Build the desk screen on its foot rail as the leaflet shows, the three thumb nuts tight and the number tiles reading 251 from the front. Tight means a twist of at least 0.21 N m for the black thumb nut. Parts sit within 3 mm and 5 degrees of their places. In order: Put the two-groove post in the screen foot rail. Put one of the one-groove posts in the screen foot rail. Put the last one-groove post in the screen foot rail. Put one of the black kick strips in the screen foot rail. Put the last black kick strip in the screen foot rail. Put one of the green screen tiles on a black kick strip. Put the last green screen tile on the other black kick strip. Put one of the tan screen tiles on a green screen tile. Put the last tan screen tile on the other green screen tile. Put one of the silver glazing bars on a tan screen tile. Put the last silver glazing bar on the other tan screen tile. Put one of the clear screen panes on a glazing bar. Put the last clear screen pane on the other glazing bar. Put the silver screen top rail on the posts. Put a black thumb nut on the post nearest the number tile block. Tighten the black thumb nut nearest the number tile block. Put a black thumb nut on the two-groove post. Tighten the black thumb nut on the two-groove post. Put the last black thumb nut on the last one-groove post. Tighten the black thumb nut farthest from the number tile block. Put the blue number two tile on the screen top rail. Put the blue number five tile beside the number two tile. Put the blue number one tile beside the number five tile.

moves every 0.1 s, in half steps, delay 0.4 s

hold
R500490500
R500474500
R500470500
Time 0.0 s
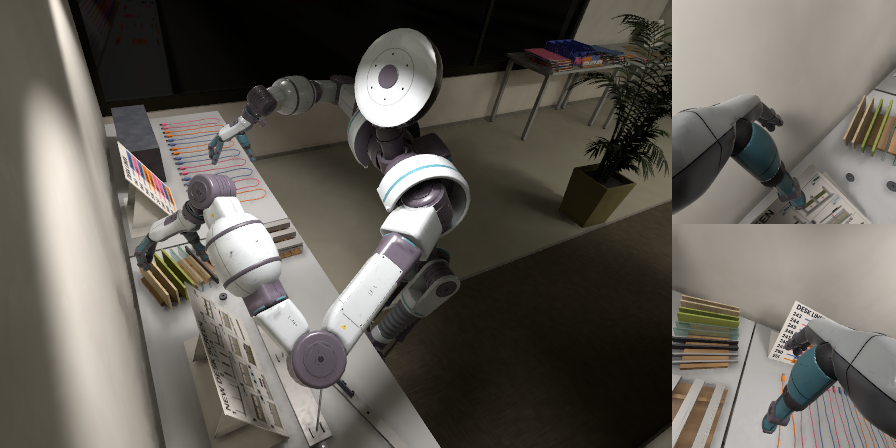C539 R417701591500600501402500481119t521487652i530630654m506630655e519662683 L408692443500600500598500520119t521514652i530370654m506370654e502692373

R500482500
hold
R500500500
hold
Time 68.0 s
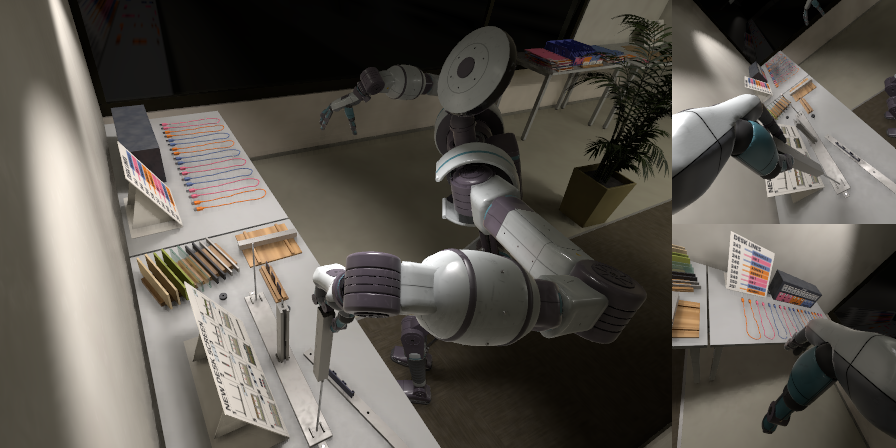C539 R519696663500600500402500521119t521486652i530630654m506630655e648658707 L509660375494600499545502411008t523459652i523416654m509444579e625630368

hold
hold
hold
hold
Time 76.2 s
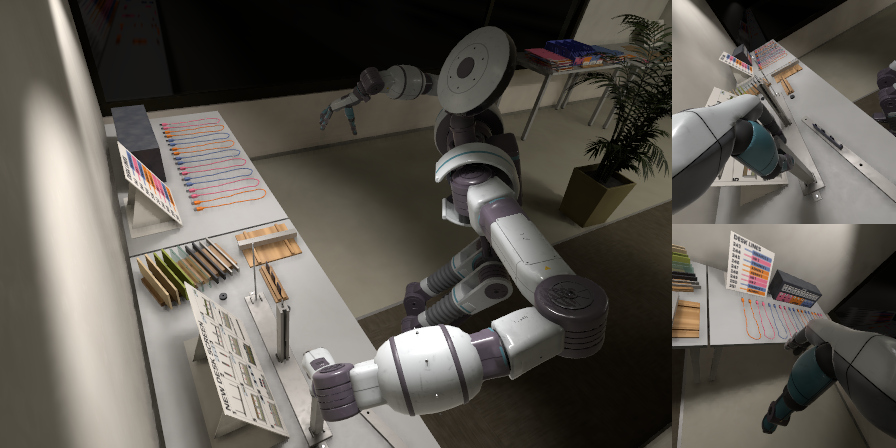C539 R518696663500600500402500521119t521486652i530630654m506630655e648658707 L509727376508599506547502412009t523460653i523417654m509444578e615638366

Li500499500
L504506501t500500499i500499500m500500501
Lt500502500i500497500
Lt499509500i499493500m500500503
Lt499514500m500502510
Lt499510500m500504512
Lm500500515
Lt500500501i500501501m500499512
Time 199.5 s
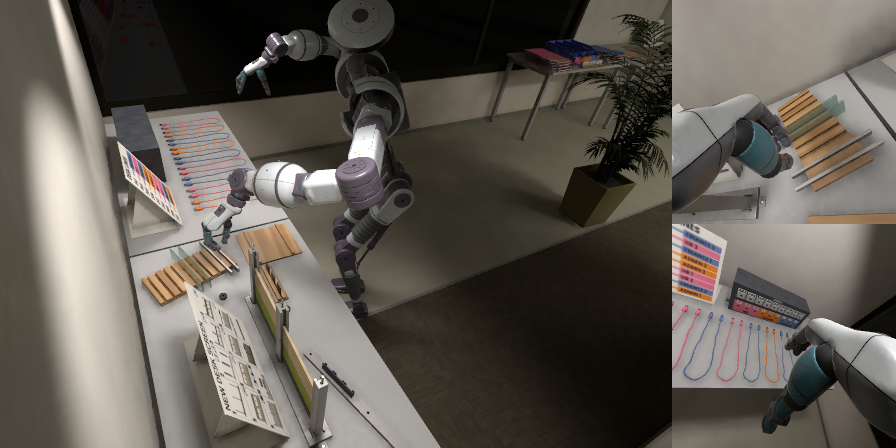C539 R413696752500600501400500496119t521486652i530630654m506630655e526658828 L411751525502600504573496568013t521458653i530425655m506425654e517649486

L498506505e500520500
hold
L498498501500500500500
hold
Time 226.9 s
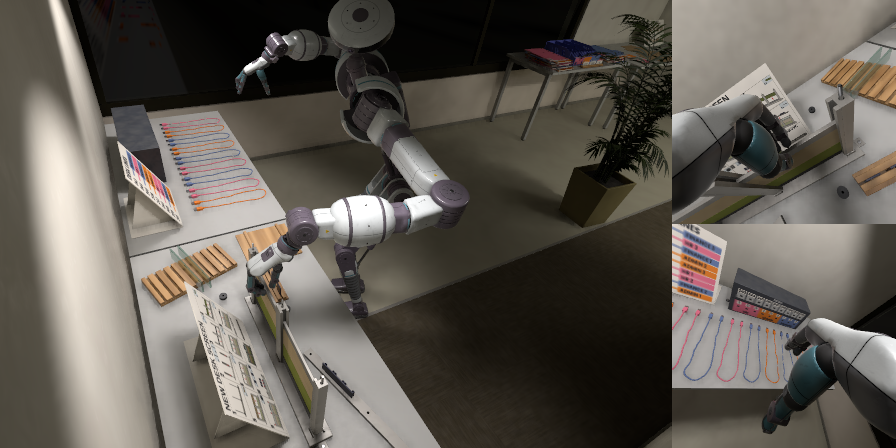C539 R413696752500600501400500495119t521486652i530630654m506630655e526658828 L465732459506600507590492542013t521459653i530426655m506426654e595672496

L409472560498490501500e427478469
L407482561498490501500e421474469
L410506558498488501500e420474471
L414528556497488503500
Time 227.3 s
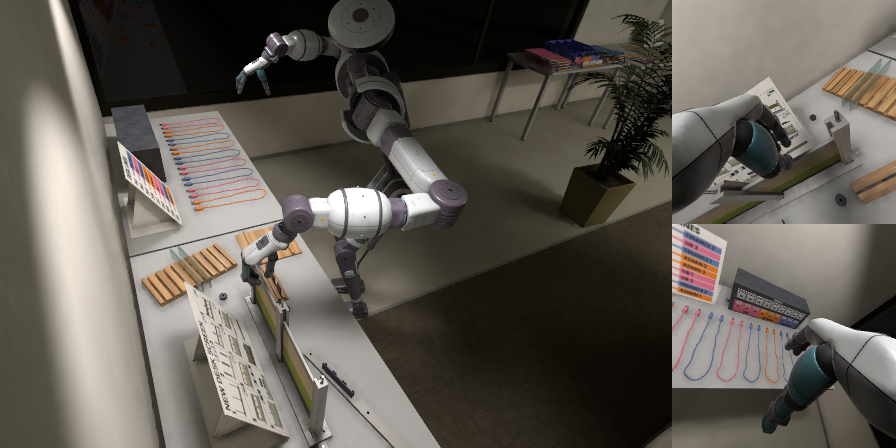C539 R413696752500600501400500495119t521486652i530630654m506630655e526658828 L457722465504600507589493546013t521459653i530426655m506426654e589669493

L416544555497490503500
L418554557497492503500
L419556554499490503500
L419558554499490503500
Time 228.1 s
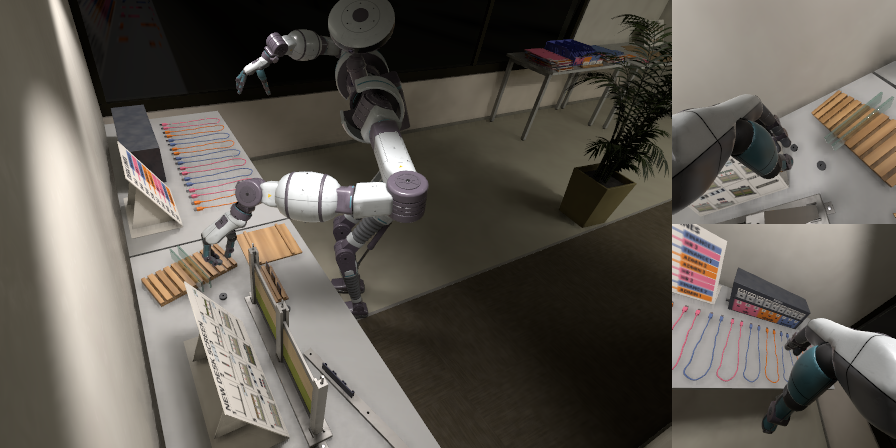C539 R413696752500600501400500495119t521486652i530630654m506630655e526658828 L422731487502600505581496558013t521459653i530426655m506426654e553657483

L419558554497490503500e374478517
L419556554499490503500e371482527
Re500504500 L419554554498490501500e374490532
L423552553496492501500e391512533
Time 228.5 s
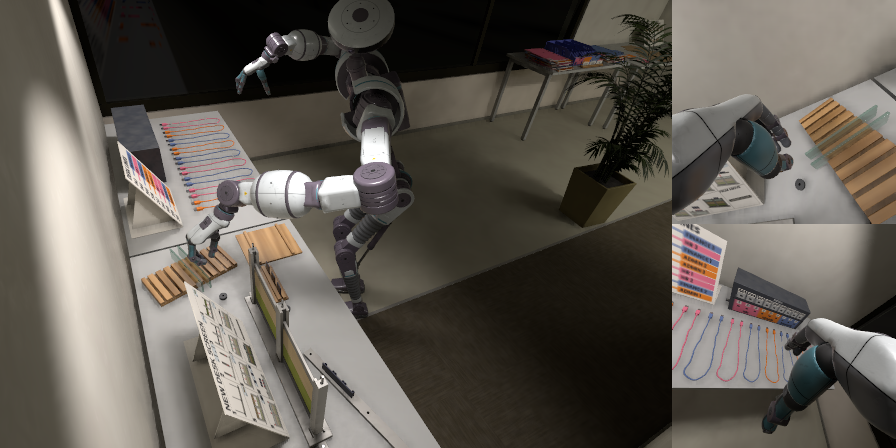C539 R413696752500600501400500495119t521486652i530630654m506630655e526657828 L406742498500600503577498564013t521459653i530426655m506426654e529651484

L444546539496494501500
L464520524499496503500
L484508510
L498506505
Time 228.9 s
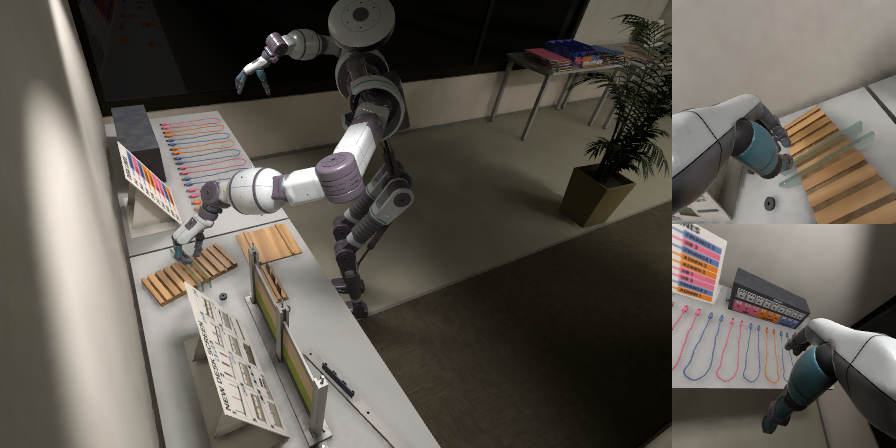C539 R413696752500600501400500495119t521486652i530630654m506630654e526658828 L389753509499600502572499569013t521459653i530426655m506426654e504650490

L499502503
hold
hold
hold
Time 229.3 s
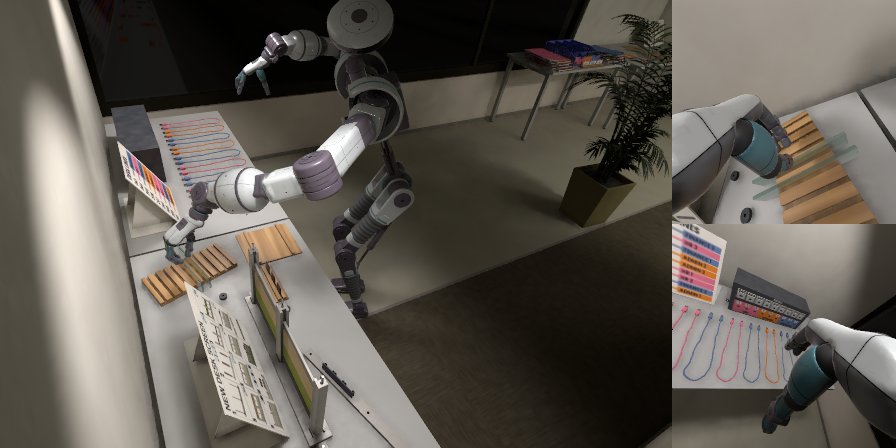C539 R413696752500600501400500495119t521486652i530630654m506630654e526659828 L383758513499600501571500571013t521459653i530426655m506426654e498652492

hold
hold
L500520500
L500540500498500501500
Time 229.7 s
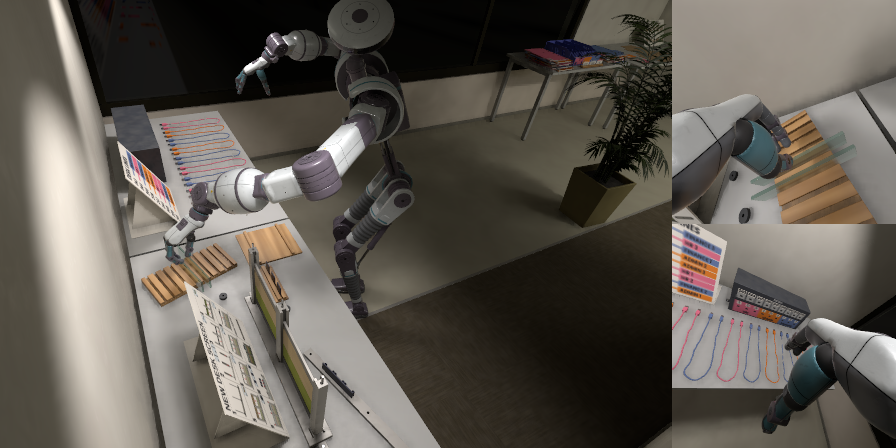C539 R413696752500600501400500495119t521486652i530630654m506630654e526659828 L382758513499600501571500571013t521459653i530426655m506426654e498652492

L502552499
L499544498
L500534500
L500522500
hold
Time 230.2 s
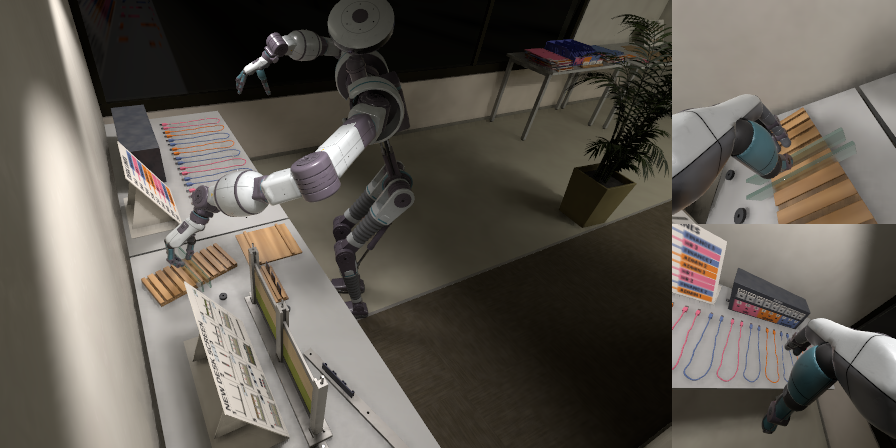C539 R413696752500600501400500495119t521486652i530630654m506630654e526659828 L382765513498600500571501571013t521459653i530426655m506426654e496654493

hold
hold
L500500500
hold
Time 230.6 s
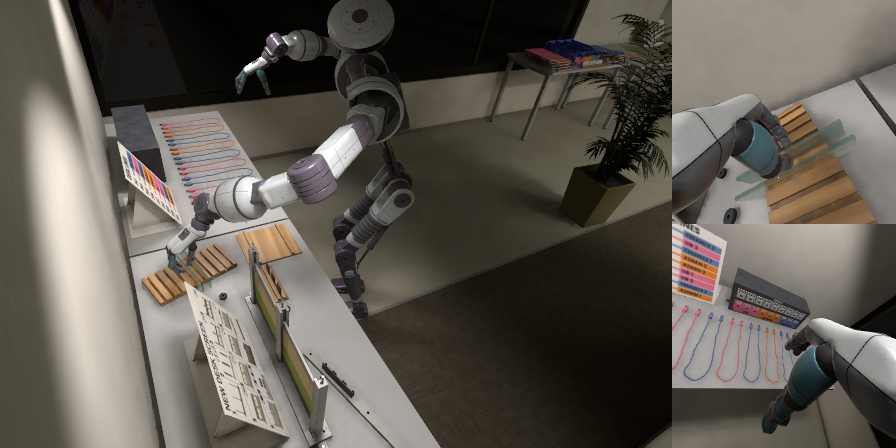C539 R413696752500600501400500495119t521486652i530630654m506630654e526659828 L383770513498600500571501571013t521459653i530426655m506426654e494656494

Lt500498500i500503500m500503500
Lt500496500i500505500m500504500
Li500505500m500504500
Lt500497500i500505500m500504500
Lt500499500i500505500m500504500
Lt500501500i500500499m500505500
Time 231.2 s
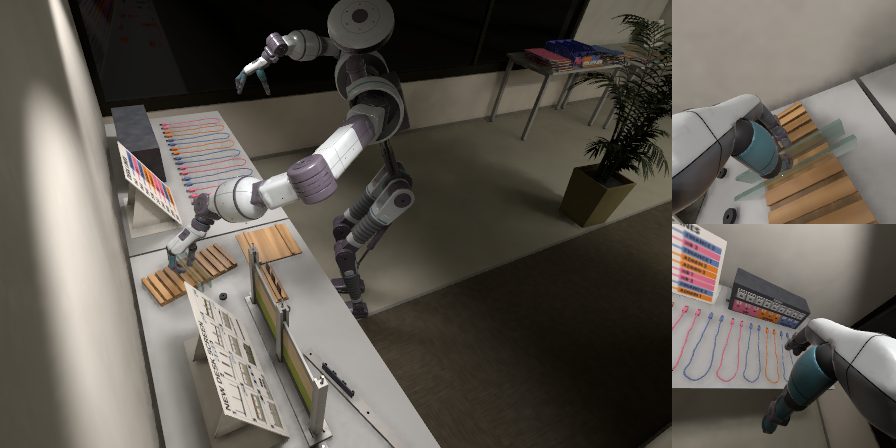C539 R413696752500600501400500495119t521486652i530630654m506630654e526659828 L383770513498600500571501571010t521458653i530427655m506427654e494656494

Lt501494498i500504498m500501499
Lt502486496i499507497m500501498
Lt502481494i499511497m500503498
Li499511496m500504498
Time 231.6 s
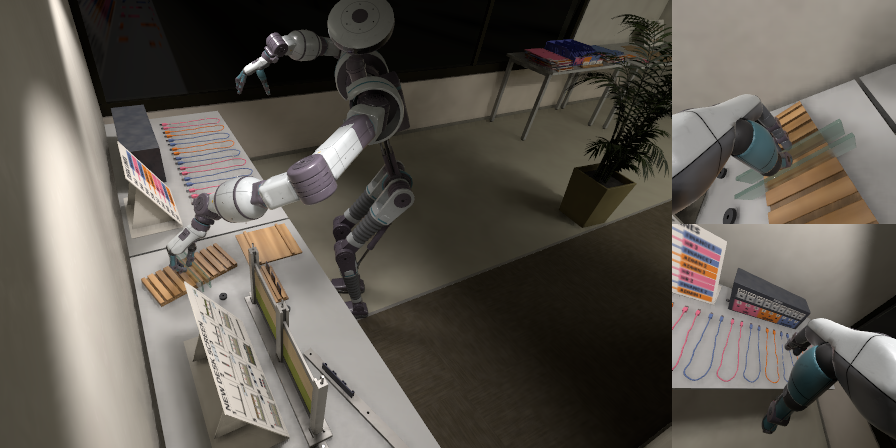C539 R413696752500600501400500495119t521486652i530630654m506630654e526659828 L383770513498600500571501571004t521456653i530432655m506432655e494656494

Lm501505498
L500498500
L500484500e502488499
L503466497
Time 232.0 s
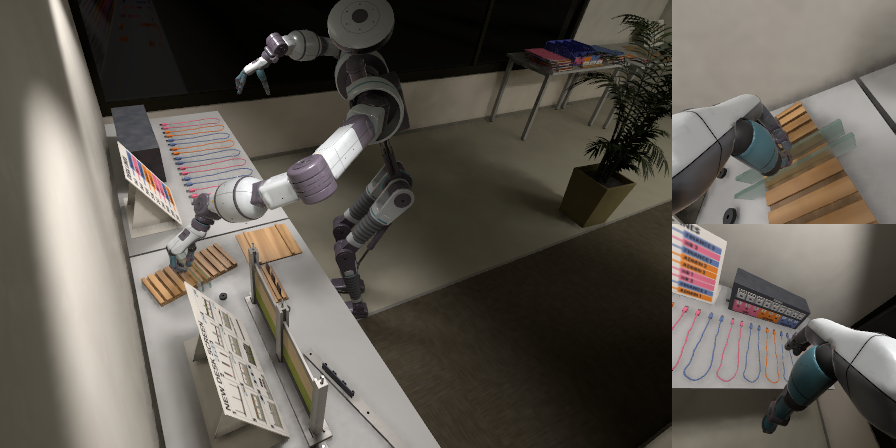C539 R413696752500600501400500495119t521486652i530630654m506630654e526659828 L382770513498600500571501571002t521454653i530432655m505431654e494656494

L517440483500502500500
L537428468
L554422449500504500500
L565432437499506498500
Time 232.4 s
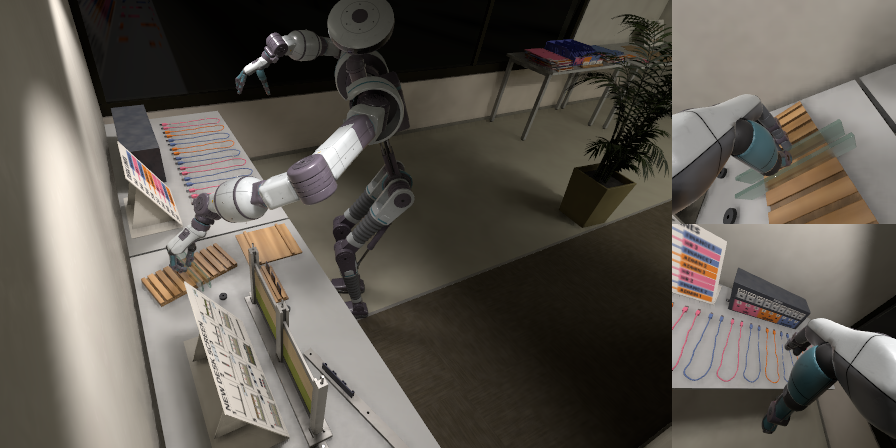C539 R413696752500600501400500495119t521486652i530630654m506630654e526658828 L382768513498600500571501571002t521454653i529433654m506432654e495654494

L571442430499506498500
L571444430499506498500
L571444430
L571442430499504498500
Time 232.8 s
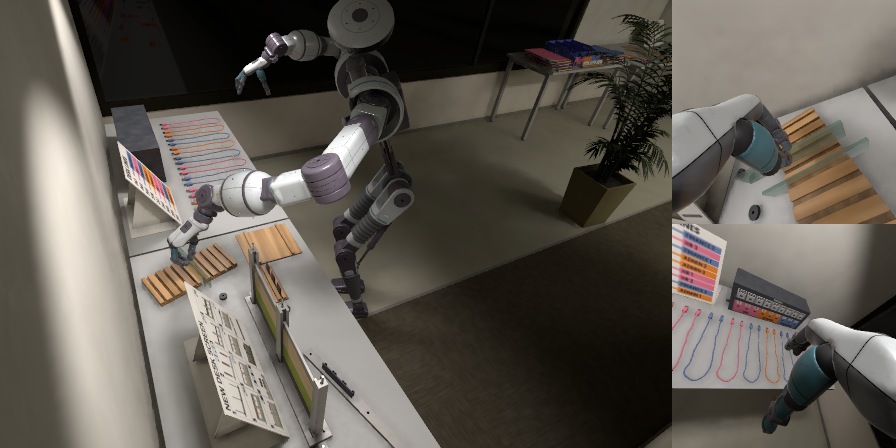C539 R413696752500600500400500495119t521486652i530630654m506630654e526659828 L390754506498600499572502569002t521454653i529433654m506432654e512652487

L571442430500506500500
L571444430500506500500
L572450428499506498500e601520504
L574456427499506498500e594524507
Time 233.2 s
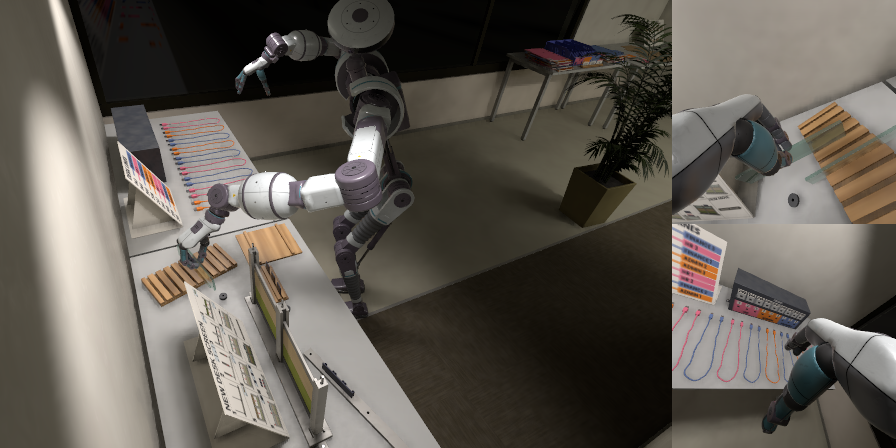C539 R413696752500600500400500495119t521486652i530630654m506630654e526659828 L405743492499600499575502567002t521454653i529433654m506432654e535653483

L574458427499506498500e593530511
L577460424499506498500
L575460424499506498500
L577462424499506498500
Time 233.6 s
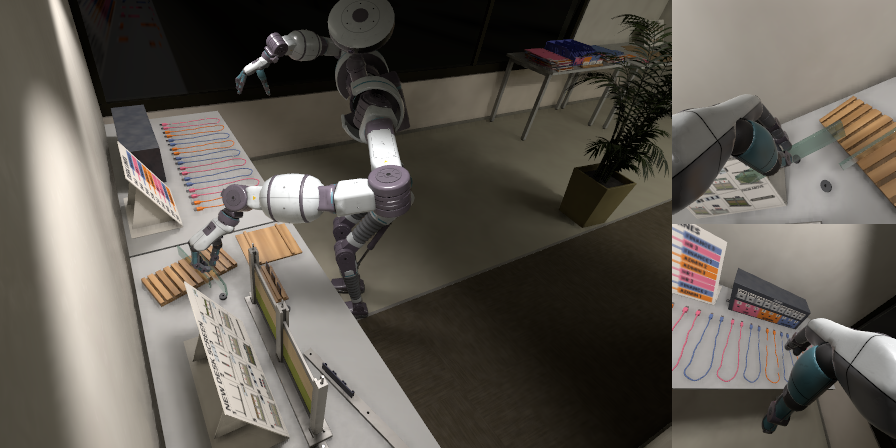C539 R413696752500600500400500495119t521486652i530630654m506630654e526659828 L419732478499600498578502563002t521454653i529433654m506432654e556657484

L576462426
L575460424500504500500e564520520
L575460424500506500500e558520520
L577460424499506498500e554516519
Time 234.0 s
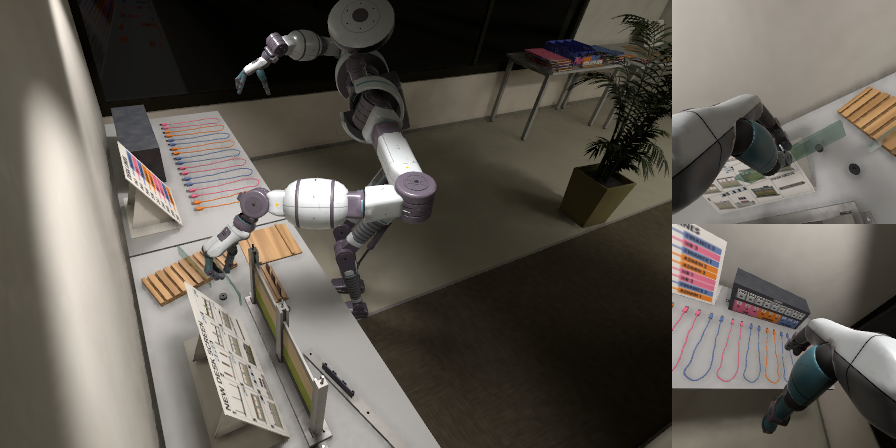C539 R413696752500600500400500495119t521486652i530630654m506630654e526658828 L435724463500600498580501560002t521454653i529433654m506432654e572661487

L577460424497506499500e545514518
L576460426497506499500e540510516
L575460424499506498500e533508514
L576462426499506498500e526510512
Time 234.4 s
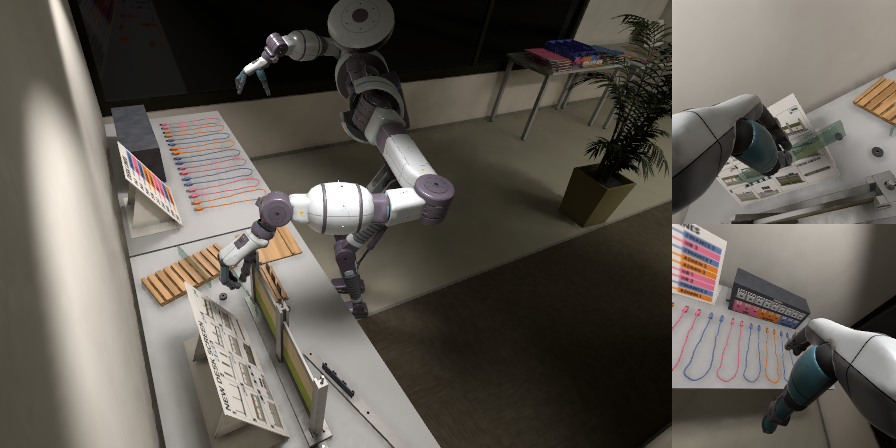C539 R413696752500600500400500495119t521486652i530630654m506630654e526658828 L450716448500600498582502556002t521454653i529433654m506432654e584665491

L573458425500506500500
L575460424499506498500
L577464424499504498500
L576462426497504499500e508504504
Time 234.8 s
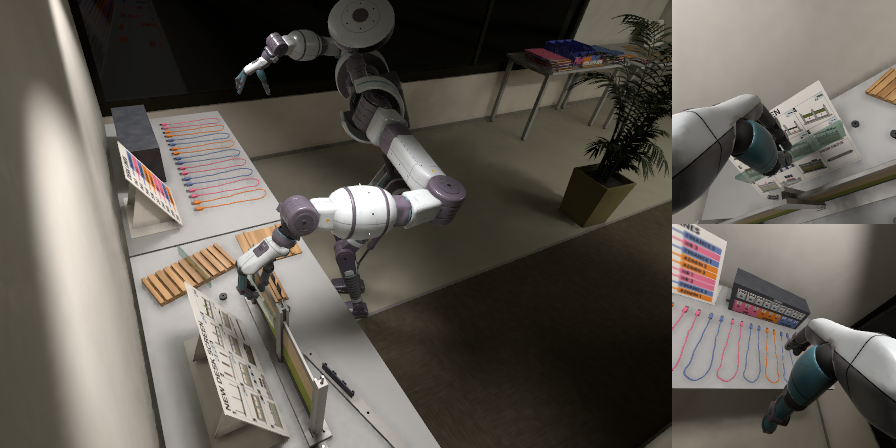C539 R413697752500600500400500495119t521486652i530630654m506630654e526658828 L466709432501600497585501553002t521454653i529433654m506432654e592667494

L577472424497506499500e503508503
L576482426497506499500e500504500
L556494444
L535504466499502498500
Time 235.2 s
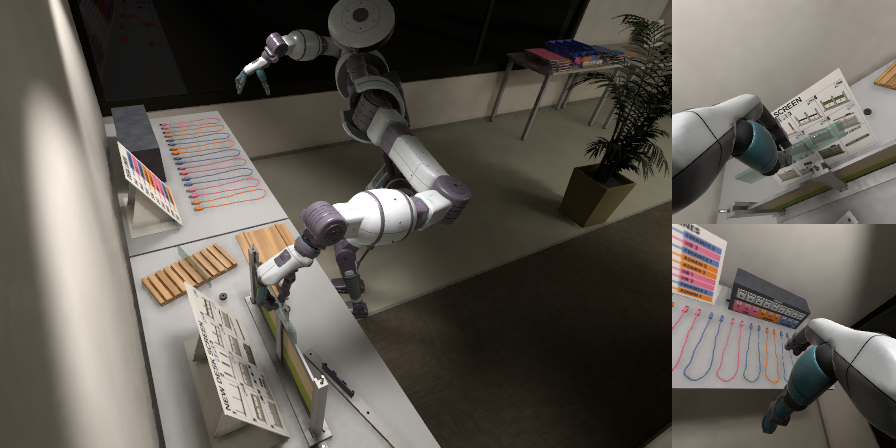C539 R413696752500600500400500495119t521486652i530630654m506630654e526658828 L481701417500600496587502550002t521454653i529433654m506432654e594667495

L512506487
L503506497
L498504501
hold
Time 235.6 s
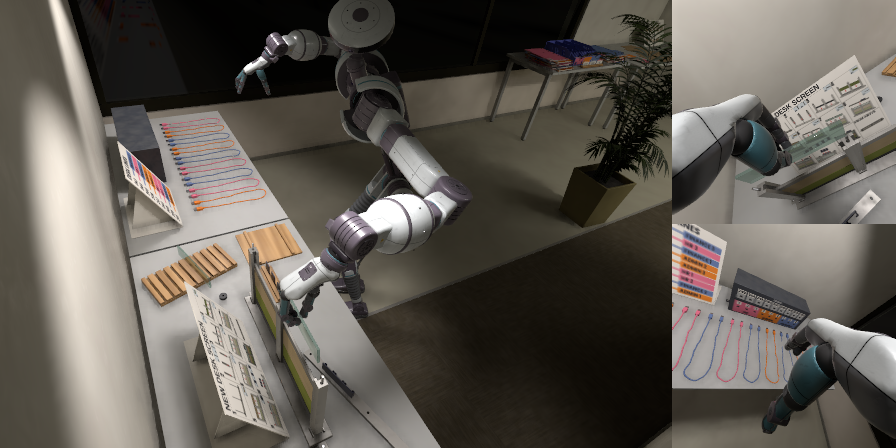C539 R413696752500600500400500495119t521486652i530630654m506630654e526658828 L494698405500600495588502547002t521454653i529433654m506432654e594668495

hold
L496522499499498503500
L493542498499496504500
L495552498501496504500e507520508
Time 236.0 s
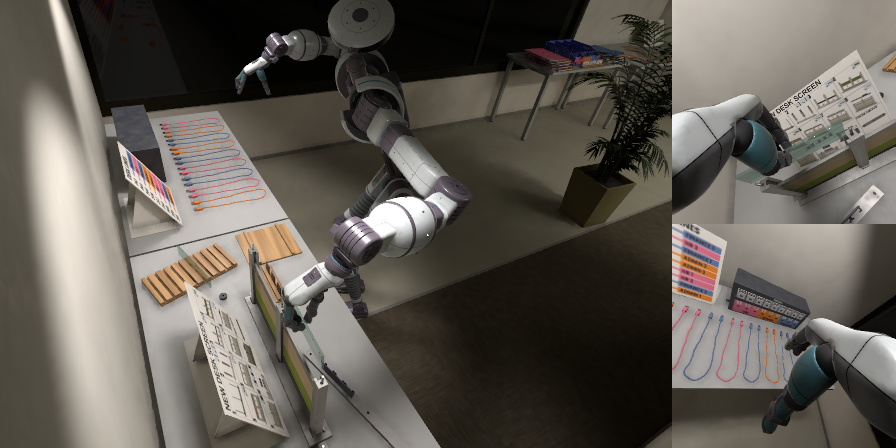C539 R413696752500600501400500495119t521486652i530630654m506630654e526658828 L495699404501600495589501546002t521454653i529433654m506432654e594668495

L496544499e502522506
L496528501501500502500e504512505
L497514503501500502500
L501508502505500502500
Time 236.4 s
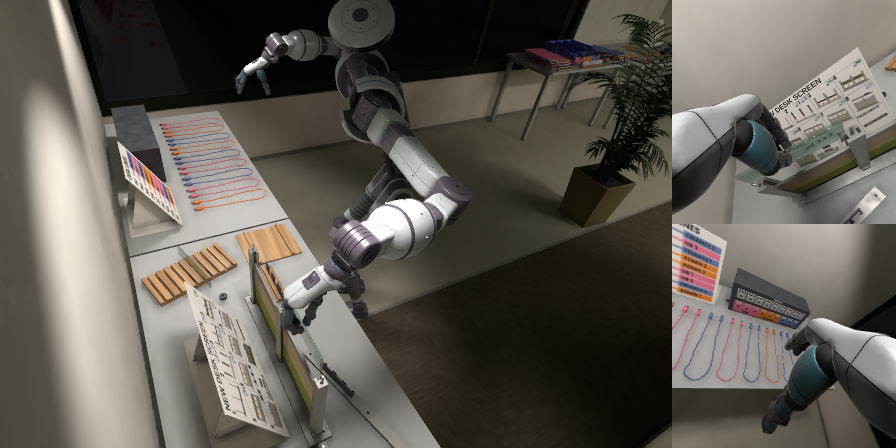C539 R413696752500600501400500495119t521486652i530630654m506630654e526658828 L494704403499600495588503548002t521454653i529433654m506432654e595670496

L502510499508500506500
L502508495
L502506495503500503500
hold
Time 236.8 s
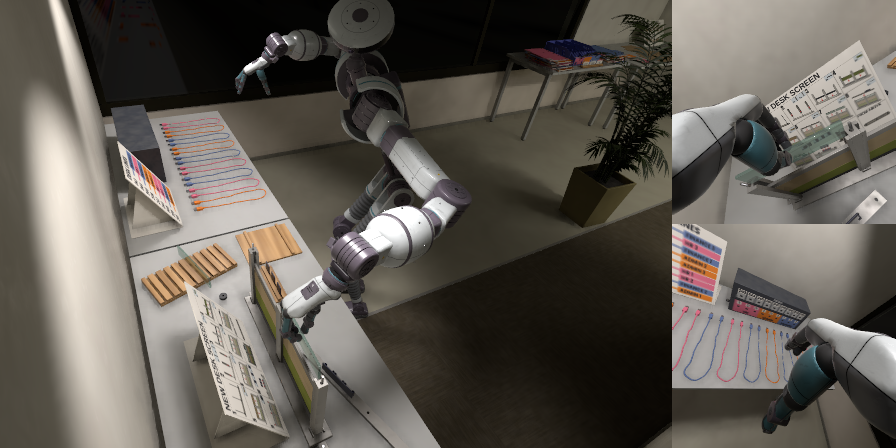C539 R413696752500600501400500495119t521486652i530630654m506630654e526658828 L494710404498600496588503548002t521454653i529433654m506432654e595671496

hold
hold
L503524501502500499500
L506550498504500501500
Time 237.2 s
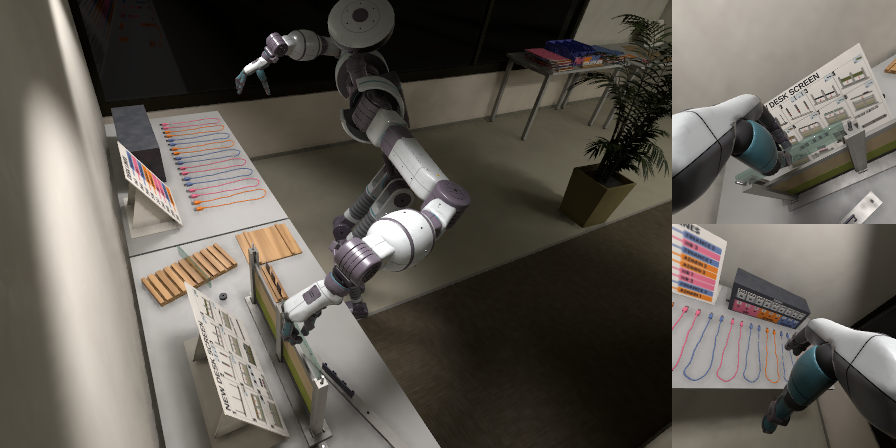C539 R413696752500600501400500495119t521486652i530630654m506630654e526658828 L494711403496600500587504548002t521454653i529433654m506432654e595672496

L506560498e499522504
L502546499e499518503
L500524500
L501508502
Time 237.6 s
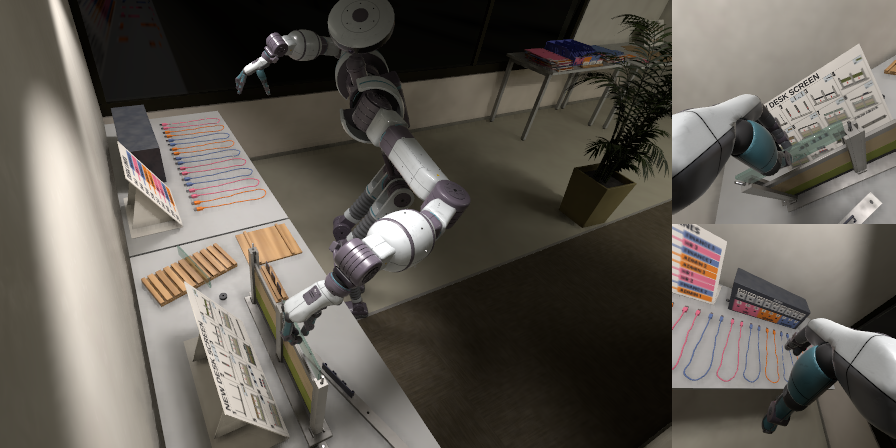C539 R413696752500600500400500495119t521486652i530630654m506630654e526658828 L494714404496600501588503548002t521454653i529433654m506432654e595673496

L501502502
hold
hold
Lt501492498i500505499m500503499
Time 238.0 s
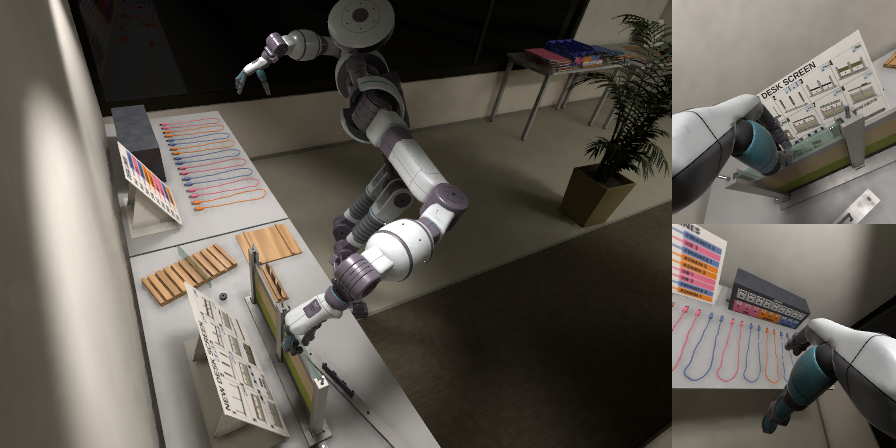C539 R413696752500600501400500495119t521486652i530630654m506630654e526658828 L494722403495600502587503548002t521454653i529433654m506432654e595675497

Lt499500500i500501500m500501500
Lt500501500i500499500m500499500
hold
Lt500500499i500499500m500498500
Lt500501500i500499500
